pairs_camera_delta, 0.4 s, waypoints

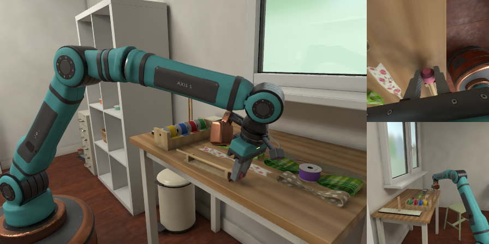R 156 147 682, -17 86 48, -76 20 -62, 26. Base. Camera 354, -4 -97 -26

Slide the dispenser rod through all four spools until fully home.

position x=-5 y=-5 z=-4 rotation rx=+0.0 ry=+0.2 rz=+0.2 grip=-25 | base forward=+0 left=+0 turn_left=+0.0
